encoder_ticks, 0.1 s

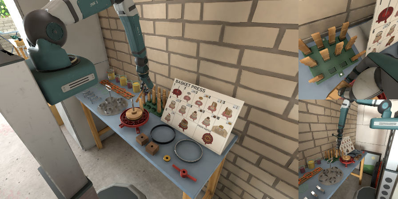R joints -4 67 100 7 81, 535 69 1004, -5 59 -80, 25 -77 -58, 0, tips 15 35 124, 16 56 125, 6 43 72. Torso joints 989. Base. Camera -139 -568 1535, 63 55 -55, 62 -78 -7
2002,2806,3188,2129,2968,0,15,35,124,16,56,125,6,43,72,989,0,0,2048

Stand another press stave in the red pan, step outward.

1991,2797,3162,2269,3184,0,15,37,123,16,55,125,6,43,72,989,0,0,2048
